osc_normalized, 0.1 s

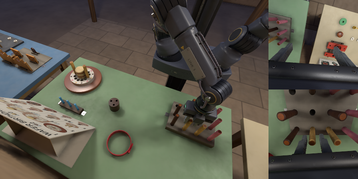R 490 17 112, 0 0 -100, 5 100 0, 32. L 426 325 304, 0 0 -100, 0 100 0, 110. Base. Camera 813 -168 659, -61 -16 -78, -28 96 3

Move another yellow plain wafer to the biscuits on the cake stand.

[0.002, -0.001, -0.003, 0.000, 0.000, 0.000, 0.41, -0.002, 0.000, 0.001, 0.000, 0.000, 0.000, -1.00, 0.000, 0.000, 0.000]
